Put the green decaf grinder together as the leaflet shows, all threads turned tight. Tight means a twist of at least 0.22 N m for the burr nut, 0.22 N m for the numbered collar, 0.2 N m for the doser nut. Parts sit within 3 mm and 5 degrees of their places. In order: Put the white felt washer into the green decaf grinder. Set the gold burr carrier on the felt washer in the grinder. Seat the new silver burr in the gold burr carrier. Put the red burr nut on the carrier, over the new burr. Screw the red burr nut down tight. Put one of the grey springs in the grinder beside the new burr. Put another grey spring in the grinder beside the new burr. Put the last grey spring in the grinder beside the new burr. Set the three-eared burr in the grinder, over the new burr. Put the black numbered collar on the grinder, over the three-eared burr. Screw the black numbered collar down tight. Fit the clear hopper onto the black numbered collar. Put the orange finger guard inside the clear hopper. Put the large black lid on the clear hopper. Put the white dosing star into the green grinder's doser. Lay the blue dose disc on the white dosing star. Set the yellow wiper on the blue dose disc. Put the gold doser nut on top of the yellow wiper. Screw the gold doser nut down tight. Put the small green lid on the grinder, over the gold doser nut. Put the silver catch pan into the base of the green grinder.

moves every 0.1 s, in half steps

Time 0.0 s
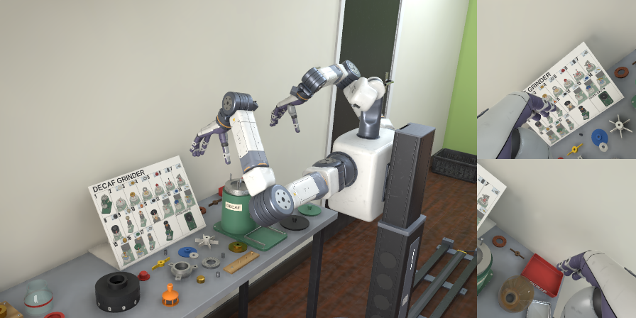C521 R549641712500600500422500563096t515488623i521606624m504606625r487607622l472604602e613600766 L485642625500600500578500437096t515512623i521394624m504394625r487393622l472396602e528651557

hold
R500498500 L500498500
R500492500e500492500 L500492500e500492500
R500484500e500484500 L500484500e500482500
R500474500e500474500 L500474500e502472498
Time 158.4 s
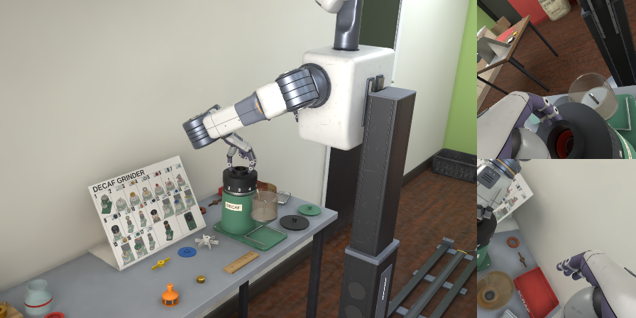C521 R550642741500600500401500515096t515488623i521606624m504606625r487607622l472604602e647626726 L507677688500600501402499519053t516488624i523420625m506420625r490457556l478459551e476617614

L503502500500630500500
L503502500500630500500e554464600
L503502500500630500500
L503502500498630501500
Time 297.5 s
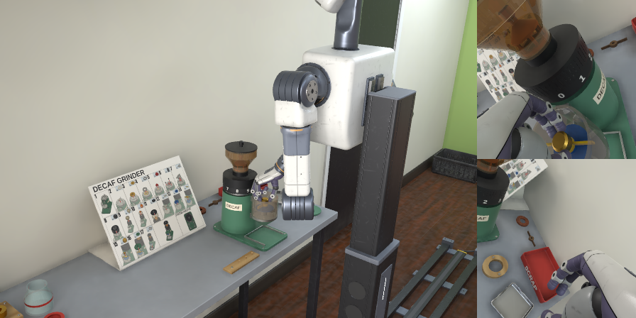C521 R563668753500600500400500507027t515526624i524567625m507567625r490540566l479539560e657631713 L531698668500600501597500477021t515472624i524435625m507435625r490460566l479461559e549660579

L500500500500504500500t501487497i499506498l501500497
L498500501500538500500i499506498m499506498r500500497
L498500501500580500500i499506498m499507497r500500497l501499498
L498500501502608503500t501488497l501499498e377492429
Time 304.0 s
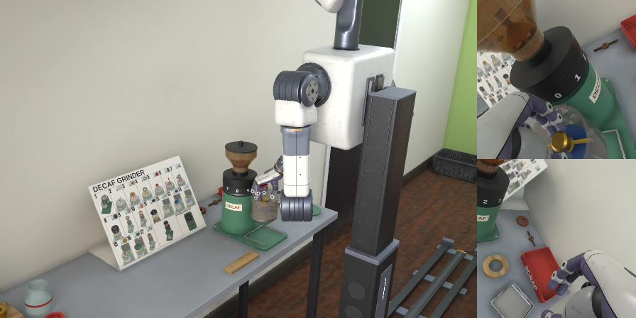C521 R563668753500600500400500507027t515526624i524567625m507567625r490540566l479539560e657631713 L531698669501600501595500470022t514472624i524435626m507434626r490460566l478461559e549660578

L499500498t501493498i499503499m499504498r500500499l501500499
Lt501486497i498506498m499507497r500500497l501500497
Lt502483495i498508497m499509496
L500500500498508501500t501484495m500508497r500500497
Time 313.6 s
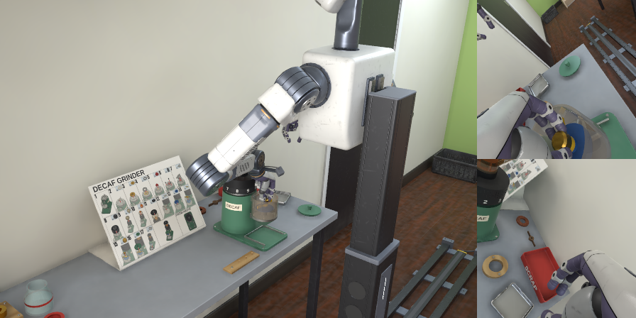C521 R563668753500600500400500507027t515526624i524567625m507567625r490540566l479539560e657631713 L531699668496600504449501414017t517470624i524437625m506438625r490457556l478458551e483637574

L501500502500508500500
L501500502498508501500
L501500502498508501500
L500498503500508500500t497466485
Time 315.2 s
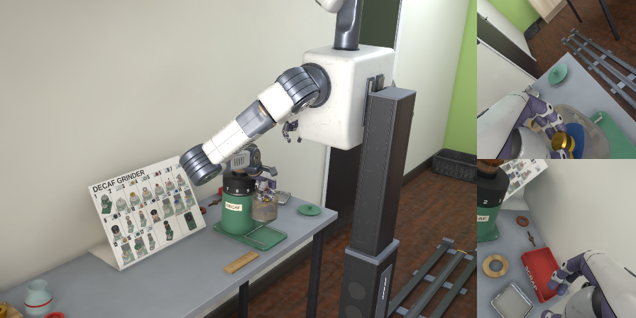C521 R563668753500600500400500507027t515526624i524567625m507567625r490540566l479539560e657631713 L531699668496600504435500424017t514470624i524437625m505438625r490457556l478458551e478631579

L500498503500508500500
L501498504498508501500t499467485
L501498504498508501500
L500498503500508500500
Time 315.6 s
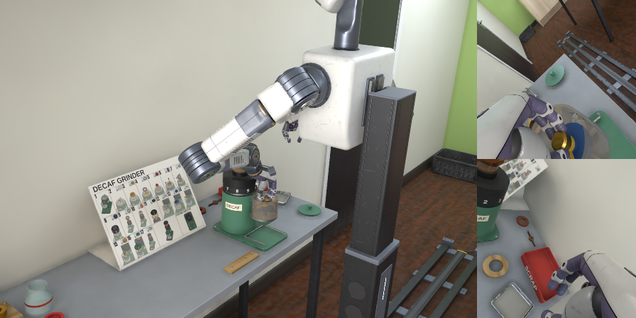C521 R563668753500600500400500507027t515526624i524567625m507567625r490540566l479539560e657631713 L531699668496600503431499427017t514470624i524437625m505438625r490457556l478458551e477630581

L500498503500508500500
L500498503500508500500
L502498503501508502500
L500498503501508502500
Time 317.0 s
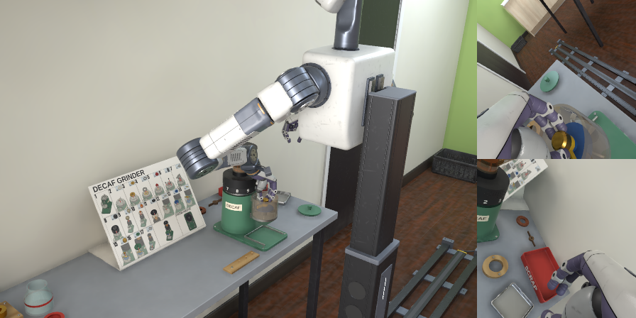C521 R563668753500600500400500507027t515526624i524567625m507567625r490540566l479539560e657631713 L530699668496600504424500435017t514470624i525437625m505438625r490457556l478458551e475628584

hold
L501498502500506500500
hold
hold
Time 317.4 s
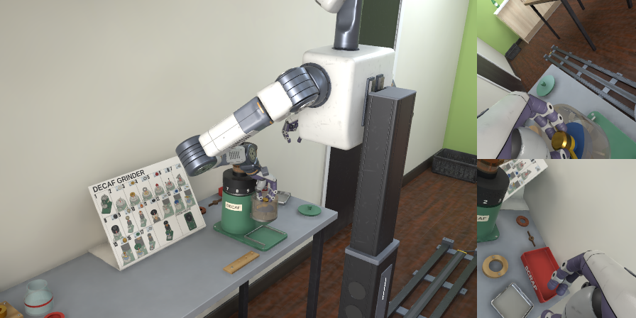C521 R563668753500600500400500507027t515526624i524567625m507567625r490540566l479539560e657631713 L530699668496600505419500441017t514470624i525437625m505438625r490457556l478458551e474627585

L501500502500508500500t501467485i496519492
L501500502500516500500
L501500502500520500500
L500500500500518500500
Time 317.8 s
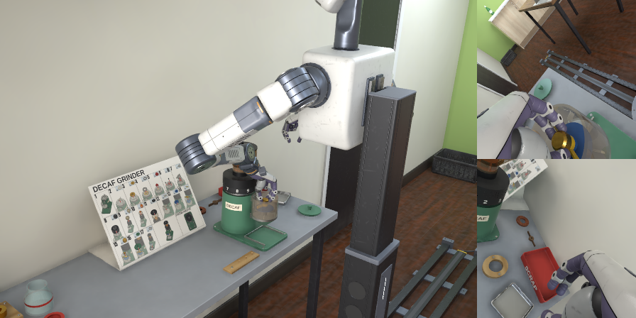C521 R563668753500600500400500507027t515526624i524567625m507567625r490540566l479539560e657631713 L530699668497600505415500447017t515470624i525437625m505438625r490457556l478458551e474626587

L500498500500514500500
hold
hold
hold
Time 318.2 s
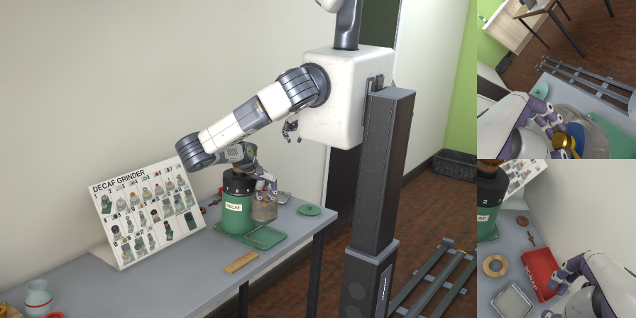C521 R563668753500600500400500507027t515526624i524567625m507567625r490540566l479539560e657631713 L530699668497600505412500452017t515470624i525437625m505438625r490457556l478458551e474625588

R508516491500506500500t500496500i500504500m500504500 Lt499482494i498510497m500507497
R515534480500514500500 Lt500501500i500501500m500501500
R528562465500528500500t500497500 Lt500502500i500498500m500498500
R535582454500542500500 L502496499t499504500i500496500m500496500
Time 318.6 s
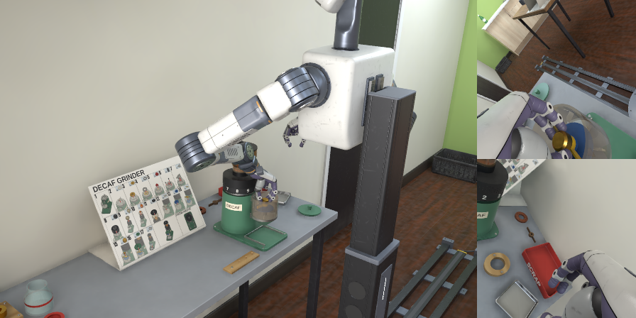C521 R565672751500600500401500513033t515523624i524571625m507571625r490540566l479539560e660633707 L530699668497600505412500452020t516472624i525436625m505437625r490457556l478458551e474625588

R542598446500556500500e516556367 L502480499t499504500i500495500m500494500r500501502l500501501
R542606443500564500500e498562340 L500460497t499504500i499496500m501494500r500500504l501503503
R542608446502570499500e476562327 L499450493t500502500i499498500m501497500r500501504l501502505
R540610448502572499500e454554321 L495452481t499500500i499500500l501501503
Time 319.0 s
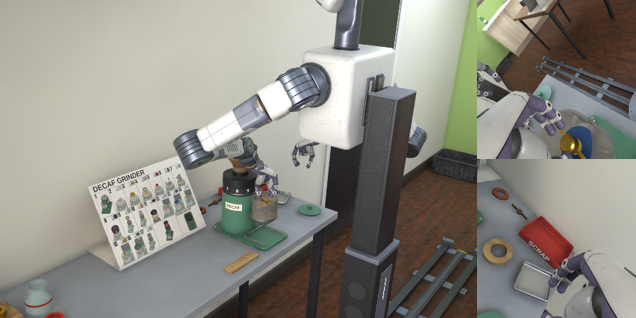C521 R573691741500600499413500549034t515522624i524571625m507571625r490540566l479539560e660644679 L531694668497600505412500452030t515476624i524431625m506431625r490458559l478461553e472622587

R538612449502570499500e444540337 L472456458t500499500r501503504l500500502
R537614453502566499500e446522369 L440456438r500502504l500500502
R528604462502554499500e457510414 L412458425498498501500r500501505
R521594468500544500500e463508445 L392460423498494501500r500500502l501500502
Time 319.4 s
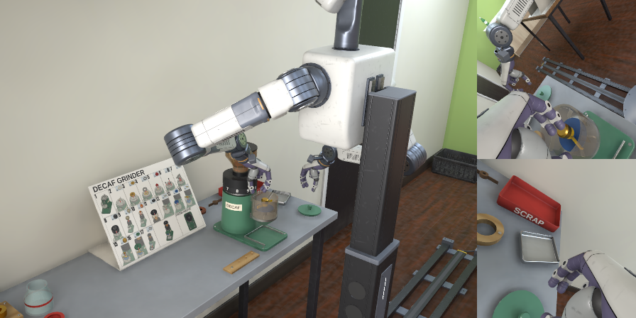C521 R580712732500600500443500582034t515522624i524571625m507571625r490540566l479539560e651650653 L523685659497600505412500452029t515476624i524431625m506431625r490460564l478461556e467614575

R511572481500530500500e476506476 L386464425499474498500r500500502l501500502
R505550491500518500500e486506496 L381466429498450497500
R502524499502508499500e495504504 L384470432498430497500l500500502
Re498502501 L389472435496422498500
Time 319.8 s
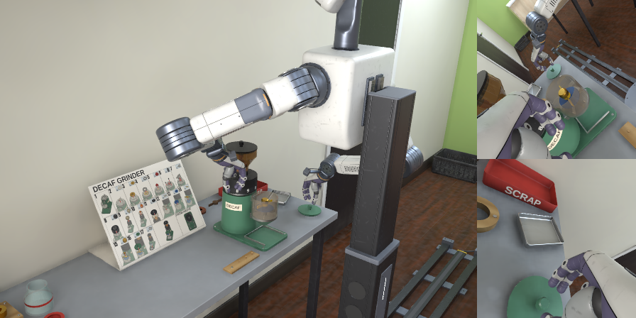C521 R582726728500600500460500592034t515522624i524571625m507571625r490540566l479539560e648651650 L498677643497600503430500429029t515475624i524431625m506431625r490460566l479461559e467603551

L393474437498418497500
L394476441498416497500
L393478443498418497500
L394478444500420497500
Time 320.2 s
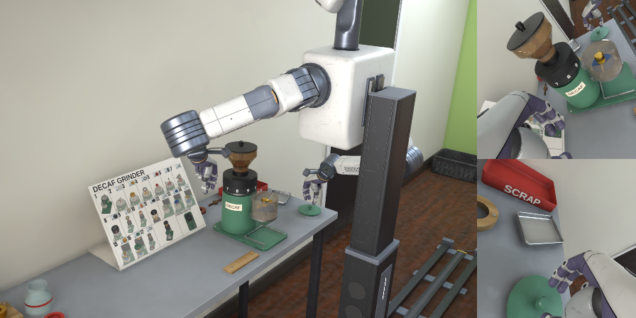C521 R583726728500600500460500592034t515522624i524571625m507571625r490540566l479539560e648651650 L477672631498600500478500402029t515475624i524431625m506431625r490460566l478461560e473593533

L393478443500424497500
L399478445500434497500
L419484457499452498500
L445490473500472500500
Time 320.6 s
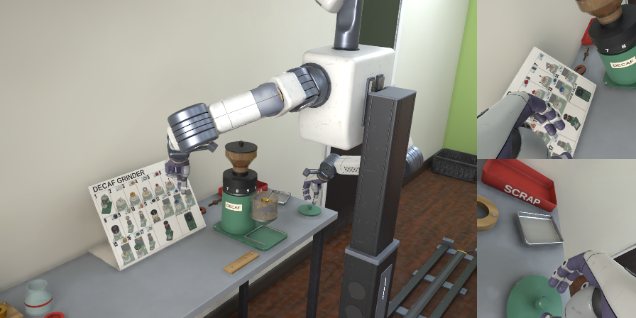C521 R583726728500600500460500592034t515522624i524571625m507571625r490540566l479539560e648651650 L458668621500600500522500402029t515476624i524431625m506431625r490460566l478461560e478586524

L473494488500486500500
hold
L500500500
hold
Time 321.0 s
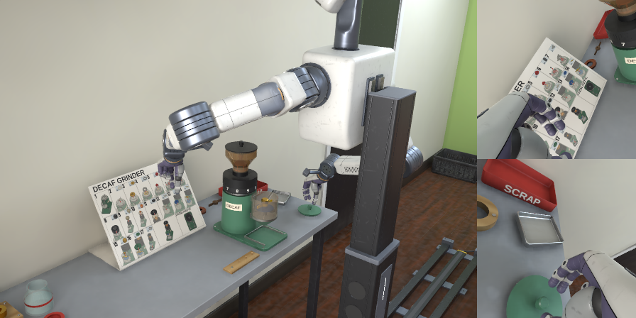C521 R583726728500600500460500592034t515522624i524571625m507571625r490540566l479539560e648651650 L455668619500600500528500404029t515476624i524431625m506431625r490460566l478461560e479585523

hold
R497516500e506500513
R497530500t500506500i500495500m500496500e507502525
R498536501e506502526
R498532501i500495500m500496500e502502522
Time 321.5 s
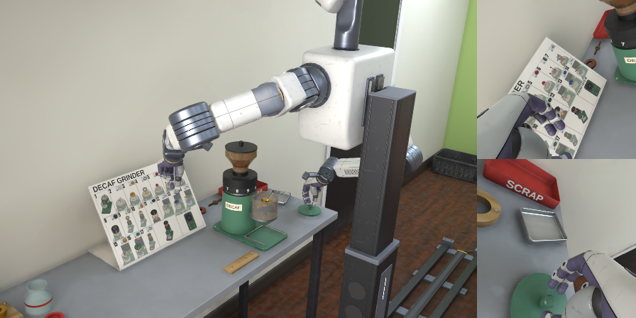C521 R582730728501600500460500592027t515526624i524568625m507568625r490540566l479539560e649651653 L455668619500600500528500404029t515476624i524431625m506431625r490460566l478461560e479586523

R498520501t500504500i500495500m500496500e500502513
R500508500t500504500i500495500m500496500e501502504
Rt500504500i500495500m500496500
Rt500504500i500494500m500496500
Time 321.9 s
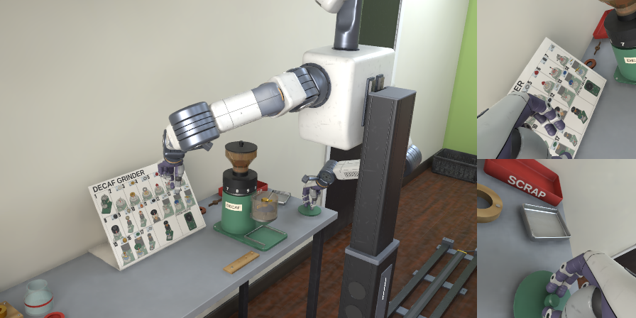C521 R582733728500600500460500592017t515531624i524562626m507564625r490540566l479539560e649651655 L455668619500600500528500404029t515476624i524431625m506431625r490460566l478461560e479586523

Rt500504500i500494500m500496500
Rt500504500i500494500m500496501
Rt500499500i499500500m500496501
Rt500505498i499496498m500499499
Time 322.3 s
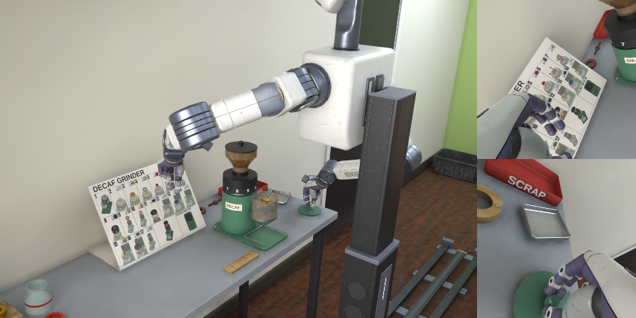C521 R582733728500600500460500592012t515532625i524558626m507560626r490540566l479539560e649651655 L455668619500600500528500404029t515476624i524431625m506431625r490460566l478461560e479586523

Rt501514496i498493497m499496497r500501498l500500498
Rt502517495i499492497m499496497r500500497
Rm500495497l501500497
R500498500m500494497r500500497
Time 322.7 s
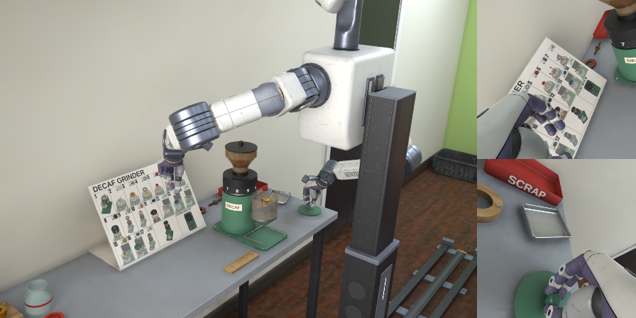C521 R582733728500600500460500592010t515535624i524557625m506560625r490540564l479539558e649651655 L455668619500600500528500404029t515476624i524431625m506431625r490460566l478461560e479586523

R500490500498498501500t502513496i498492498r500500497l501501497
R499478498e521490514
R487456487500492500500r500500497l500500498e535484521
R475434472500484500500i498492497l500500498
